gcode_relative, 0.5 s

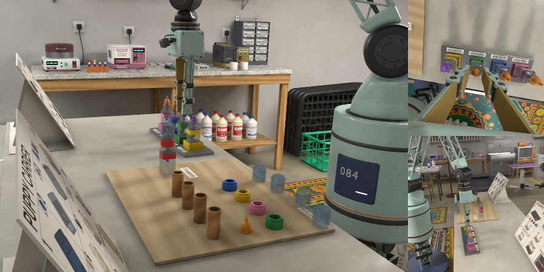R 326 -519 134, 0 0 -100, -28 -96 0, 33. Base. Camera 1223 564 418, -65 -71 -26, -74 67 3

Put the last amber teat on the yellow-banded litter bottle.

G91 G1 X10.3 Y17.4 Z38.9 A0.0 B0.0 C0.0 S35.9
